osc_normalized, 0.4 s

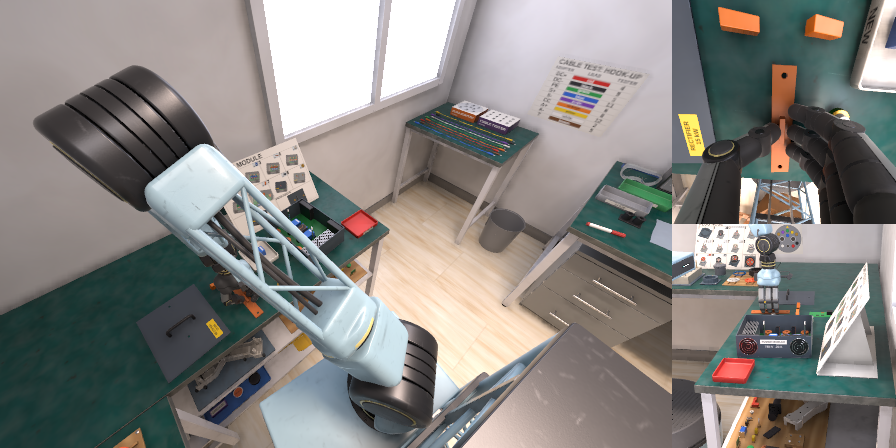R 557 178 28, 2 -4 -100, 22 -98 4, 7, tips 0 -16 175, 30 14 179, 0 14 178, -30 14 178. Camera 7 159 862, 57 -38 -73, -55 -84 0

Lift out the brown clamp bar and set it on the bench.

[0.000, 0.000, 0.000, -0.010, -0.009, 0.001, 0.77, 0.000, -0.103, 0.035, 0.000, 0.071, 0.019, 0.000, 0.065, 0.018, 0.000, 0.064, 0.018]
